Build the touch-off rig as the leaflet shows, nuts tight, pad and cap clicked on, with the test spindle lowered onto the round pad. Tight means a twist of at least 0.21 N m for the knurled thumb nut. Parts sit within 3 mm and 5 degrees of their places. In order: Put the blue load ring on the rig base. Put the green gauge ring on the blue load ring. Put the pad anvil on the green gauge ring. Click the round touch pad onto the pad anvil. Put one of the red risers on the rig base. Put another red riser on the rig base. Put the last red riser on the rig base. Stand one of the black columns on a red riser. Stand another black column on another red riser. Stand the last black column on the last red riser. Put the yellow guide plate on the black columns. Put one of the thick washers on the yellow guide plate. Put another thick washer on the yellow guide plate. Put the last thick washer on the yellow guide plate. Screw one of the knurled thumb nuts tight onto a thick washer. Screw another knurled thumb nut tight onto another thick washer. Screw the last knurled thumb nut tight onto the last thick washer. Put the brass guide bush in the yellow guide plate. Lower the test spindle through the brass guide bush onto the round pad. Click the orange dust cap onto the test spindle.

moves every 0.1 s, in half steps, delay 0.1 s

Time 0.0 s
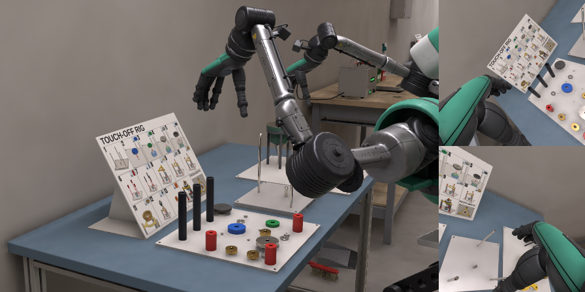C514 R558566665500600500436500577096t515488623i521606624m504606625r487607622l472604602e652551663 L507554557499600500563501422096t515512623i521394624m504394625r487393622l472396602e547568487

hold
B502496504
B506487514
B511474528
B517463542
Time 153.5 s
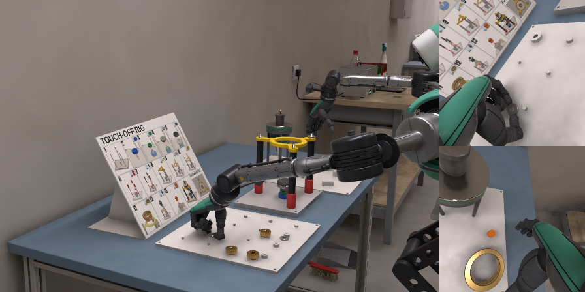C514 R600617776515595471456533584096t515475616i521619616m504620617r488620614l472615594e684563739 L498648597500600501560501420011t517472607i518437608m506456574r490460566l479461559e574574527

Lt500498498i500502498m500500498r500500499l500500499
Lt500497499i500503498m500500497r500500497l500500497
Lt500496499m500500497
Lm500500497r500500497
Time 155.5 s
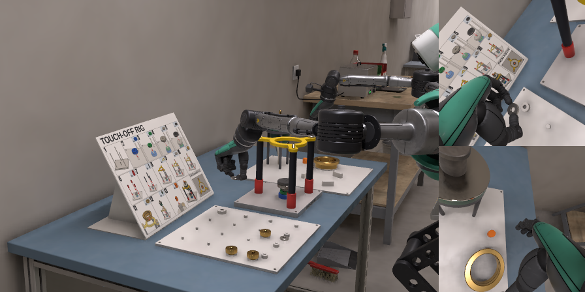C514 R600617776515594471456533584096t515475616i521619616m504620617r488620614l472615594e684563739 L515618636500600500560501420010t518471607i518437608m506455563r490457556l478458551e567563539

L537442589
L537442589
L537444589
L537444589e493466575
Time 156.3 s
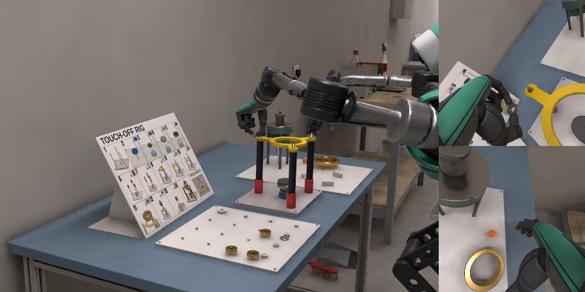C514 R600617776515595471456533584096t515475616i521619616m504620617r488620614l472615594e684563739 L530596670500600500560500420010t518471607i518437608m506455563r490457555l478458551e563551568

L522486553
L511512526e502496523
L503518506
hold
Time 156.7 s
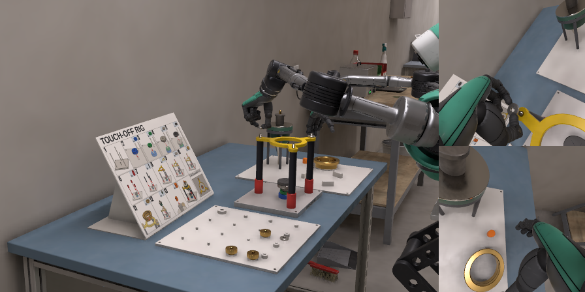C514 R601617776515594471456533584096t515475616i521619616m504620617r488620614l472615594e684563739 L535593682500600500560500420010t518471607i518437608m506455563r490457555l478458551e564549579

hold
hold
hold
L501504499
L501510499
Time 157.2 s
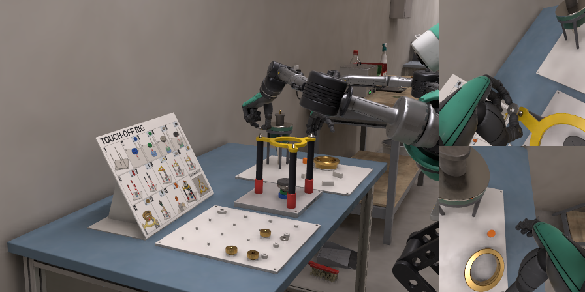C514 R600617776515595471456533584096t515475616i521619616m504620617r488620614l472615594e684563739 L535593682500600500560500420010t518471607i518437608m506455563r490457555l478458551e564549578

L503512497
L501512499
L501510499
L501512501
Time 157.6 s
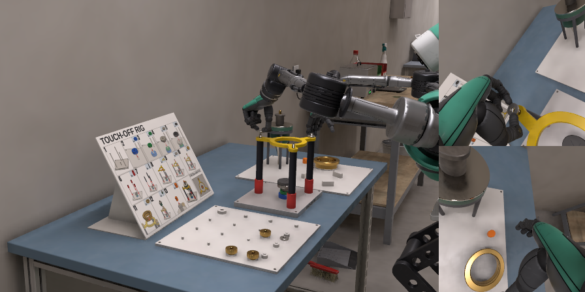C514 R600617776515594471456533584096t515475616i521619616m504620617r488620614l472615594e684563739 L535595682500600500560500420010t518471607i518437608m506455563r490457555l478458551e564550578

L500512500
L501512499
L501510499
L500510500
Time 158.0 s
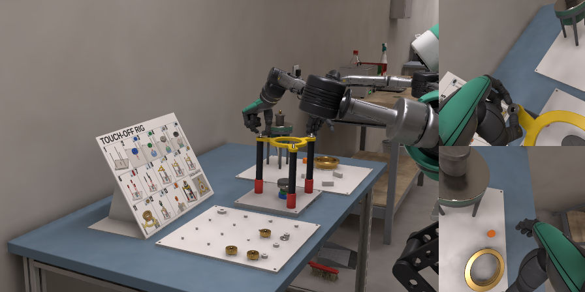C514 R600617776515594471456533584096t515475616i521619616m504620617r488620614l472615594e684563739 L535598682500600500560500420010t518470607i518437608m506455563r490457555l478458551e564551578

L501508501
hold
hold
L500502500t500498499i500504498
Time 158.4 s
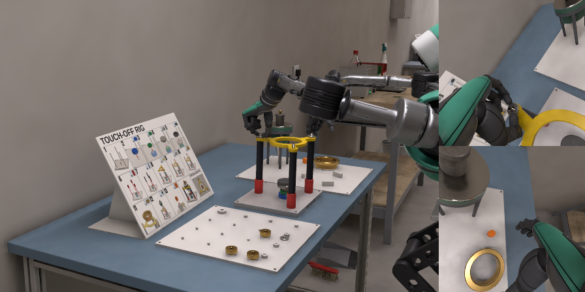C514 R600617776515595471456533584096t515475616i521619616m504620617r488620614l472615594e684563739 L535599682500600500560500420010t518470606i518437608m506455563r490457555l478458551e563552578

Lt500499500i500501500
Lt500501500i500499500
L500500500t500502500i500498500
L500496500t500503500i500497500
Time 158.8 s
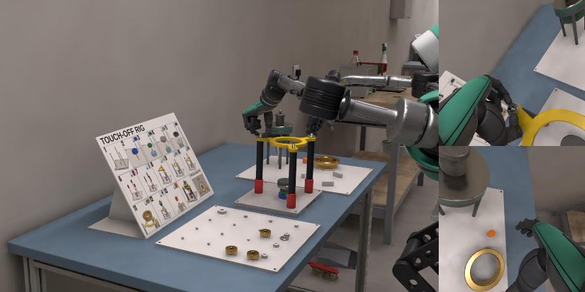C514 R600617776515595471456533584096t515475616i521619616m504620617r488620614l472615594e684563739 L535600682500600500560500420010t517471606i518436608m506455563r490457555l478458551e563552578

L500490497t500503500i500497500
L503474483500494500500t499505500i499494500m500501504r500501502l500501501
L505464465500488500500m500502507r500502506l501502505
L509470431500476500500m500502508r500502504l500501504
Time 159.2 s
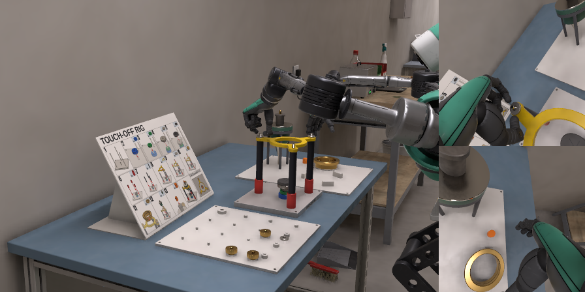C514 R600617776515594471456533584096t515475616i521619616m504620617r488620614l472615594e684563739 L535598681500600500561500421016t517475606i517432608m506455564r490457556l478459551e564551577

L514488401500466500500t500501500m500500506r500502507l500501503e507476414
L516510389500460500500m500499504l501502503e510482411
L515526390499460499500r500501505
L516544394497460500500m500500502l501501502
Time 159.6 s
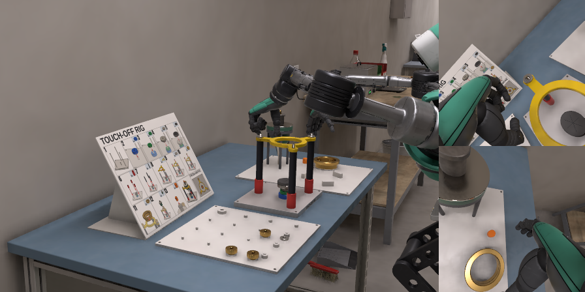C514 R600617776515594471456533584096t515475616i521619616m504620617r488620614l472615594e684563739 L538595660499600501579501439020t517477606i517429608m506456573r490460564l479461557e565546561

L514556399497460500500l500500501
L514562399499460499500
L514562399499460499500l500499501e516522438
L514562399499460499500e519522441
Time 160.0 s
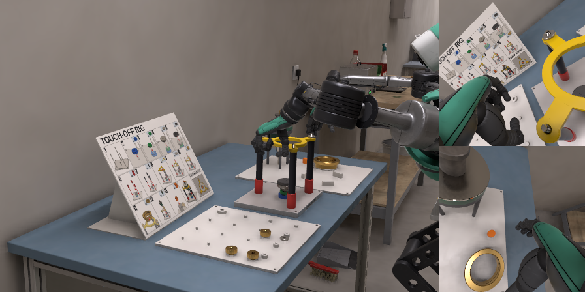C514 R600617776515594471456533584096t515475616i521619616m504620617r488620614l472615594e684563739 L541607639499600501593501463020t517477606i517429608m506457574r490460566l479462558e567550545

L513562400499458499500e520524445
L514564399499458499500l500500501
L516564400497460500500
L516562400497460500500
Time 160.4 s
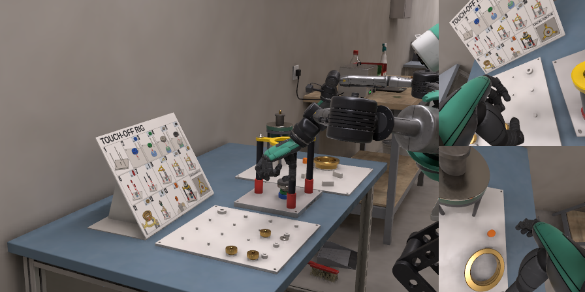C514 R601617776515594471456533584096t515475616i521619616m504620617r488620614l472615594e684564739 L543619618499600501600501492020t517477606i517429608m506457574r490460566l479461559e571556533

L514562401499460499500
L513558406499462499500
L511552415499466499500
L510538438497476500500
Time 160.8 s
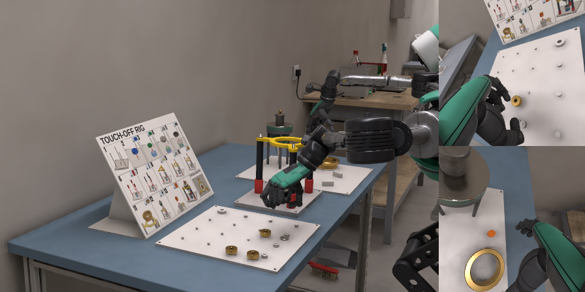C514 R600617776515594471456533584096t515475616i521619616m504620617r488620614l472615594e684563739 L546631599499600501598500519020t517477606i517429608m506457574r490460566l479461560e578564521

L507526461497484500500
L502512482
L500504494
L500500500500500500500
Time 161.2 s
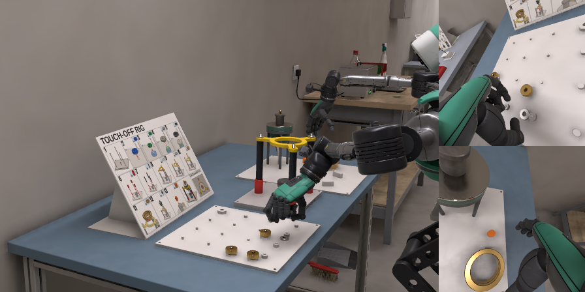C514 R600617776515594471456533584096t515475616i521619616m504620617r488620614l472615594e684563739 L547636591500600500596500529020t517477606i517429608m506457574r490460566l479461560e582568516

hold
L500502500
L500518500
L500536500
L500546500
L500544500
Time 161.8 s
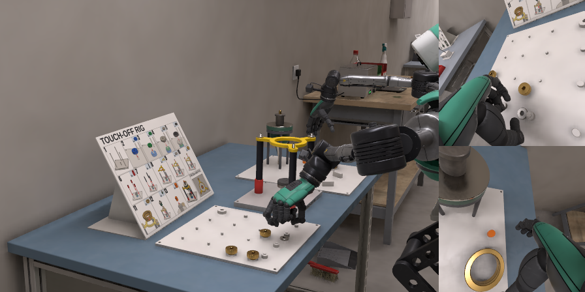C514 R600617776515595471456533584096t515475616i521619616m504620617r488620614l472615594e684563739 L547640592500600500596500529020t517477606i517429608m506457574r490460566l479461560e581568517

L500536500
L501526499
L500514500
hold
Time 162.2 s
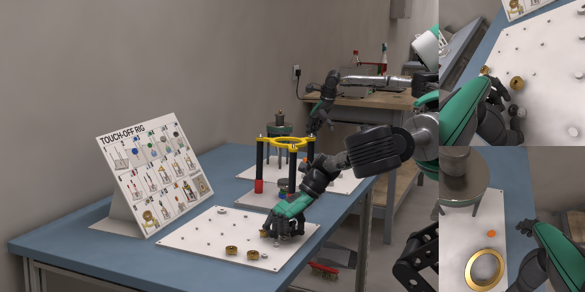C514 R600617776515595471456533584096t515475616i521619616m504620617r488620614l472615594e684563739 L546648592500600500596500529020t517477606i517429608m506457574r490460566l479461560e579570519

hold
Lt500497500i500503500
Lt501495500i501505500
hold
Li500505500
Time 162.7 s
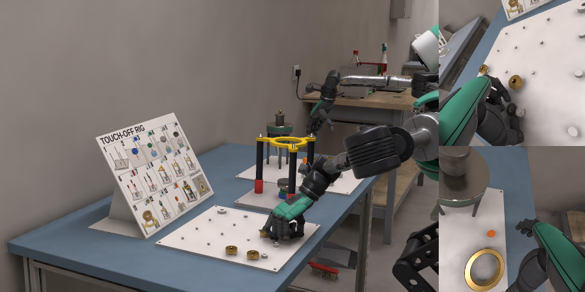C514 R600617776515595471456533584096t515475616i521619616m504620617r488620614l472615594e684563739 L546648592500600500596500529016t517475606i517432607m506457574r490460566l479461560e579570519

Lt500498500i500505500
Li500505500
Lt500497500i501505500
Lt500500499i500501499
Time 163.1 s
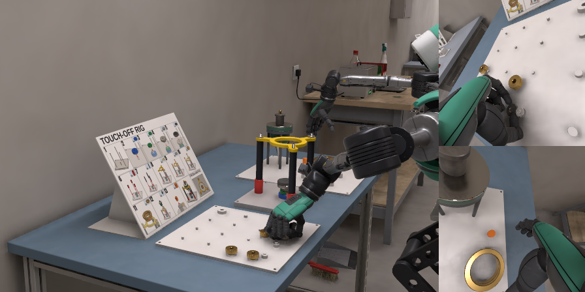C514 R600617776515595471456533584096t515475616i521619616m504620617r488620614l472615594e684563739 L546648592500600500596500529011t517472607i518436608m506457574r490460566l479461560e579570519

Lt500498498i500503498m500500497r500499498l500499498
Lr500500497l501500497
Lt501496499i501504499m500500497l501500497
Lm500500497r500500497l501500498
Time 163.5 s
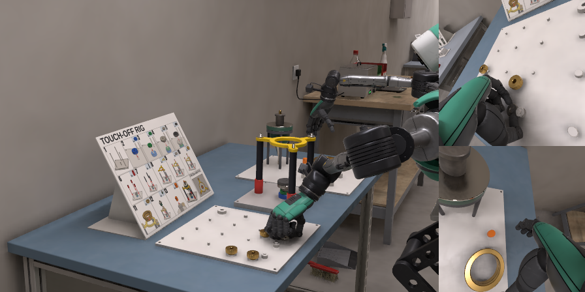C514 R600617776515595471456533584096t515475616i521619616m504620617r488620614l472615594e684563739 L546648592500600500596500529010t517472606i518437607m506456572r490460564l479461558e579570519

Li501505498m500500497r500500497l500500498
Lm500500497l500500498
Lm500500497r500500497l500500498
L500496500
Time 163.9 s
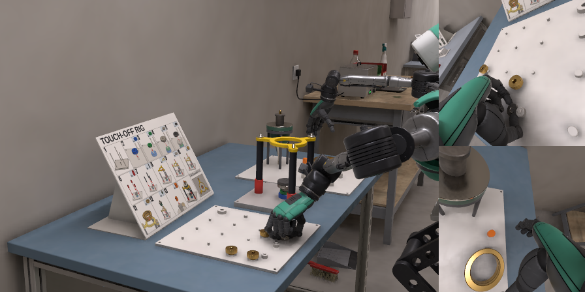C514 R601617776515595471456533584096t515475616i521619616m504620617r488620614l472615594e684563739 L547648592500600500596500529009t518471606i518437608m506456568r491460561l479461555e579570519

L500472500501502499500m500500497r500500497l500499498
L500444506501506499500
L506426533500518500500m500500497r499499498l500499498
L512420563499530501500
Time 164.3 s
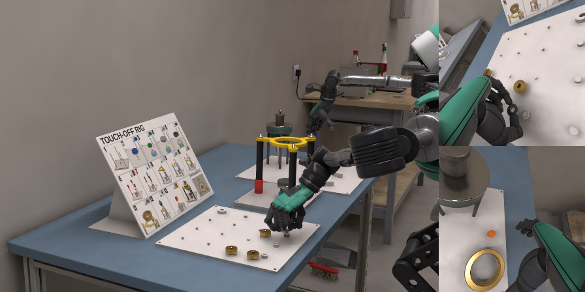C514 R600617776515594471456533584096t515475616i521619616m504620617r488620614l472615594e684563739 L547641593500600501597500526009t518471607i518437608m506456565r491460558l479460553e581569517

L515418580500534500500
L513420581500536500500t499497498m500499499r500498499l500499499
L513420581500536500500
L515420580500536500500
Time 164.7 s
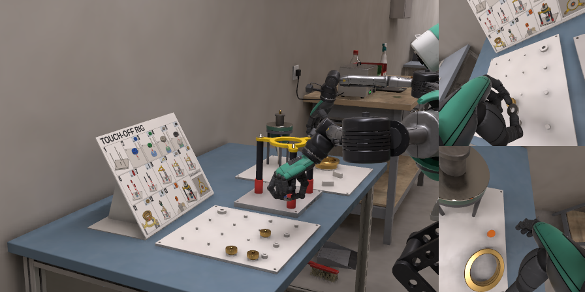C514 R600617776515594471456533584096t515475616i521619616m504620617r488620614l472615594e684563739 L550624608499600500600501501009t518471607i518437608m506456563r490458557l478459551e577564522

L516418581500534500500
L514420583500534500500e477456549
L513420581501536499500e483456546
L513420581501536499500e486458546
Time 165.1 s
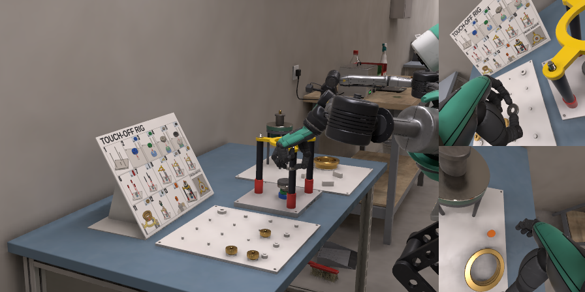C514 R600617776515595471456533584096t515475616i521619616m504620617r488620614l472615594e684563739 L553607625499600499597501476010t518471607i518437608m506455563r490458556l478458551e571556532

L515418580501536499500
L515424577500534500500
L511448567501534501500
L510478554501532501500
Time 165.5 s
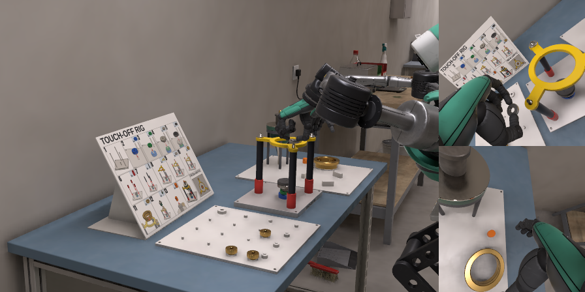C514 R600617776515595471456533584096t515475616i521619616m504620617r488620614l472615594e684564739 L556593639499600499589500455010t518471607i518437608m506455563r490458556l478458551e568548543

L506508530503524500500
L501524510501516499500
L500520500501508499500
hold
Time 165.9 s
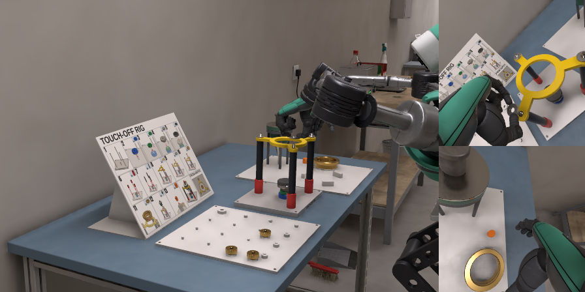C514 R600617776515595471456533584096t515475616i521619616m504620617r488620614l472615594e684564739 L557593647499600499579500439010t518471607i518437608m506455563r490458556l478458551e567549547

hold
hold
L499502499501500499500
L499508499506500495500
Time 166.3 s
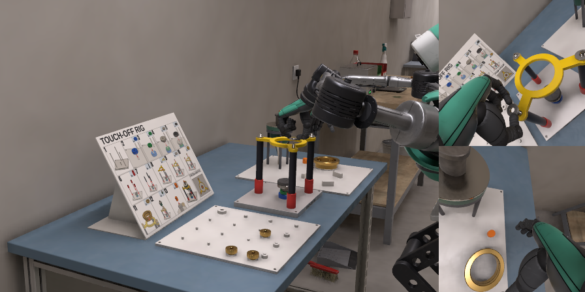C514 R601617776515595471456533584096t515475616i521619616m504620617r488620614l472615594e684564739 L557594647499600500579500439010t518471607i518437608m506455563r490458556l478458551e567549546

L499510499509500492500
L500510497507500493500
L501512499
L500512500e501498499
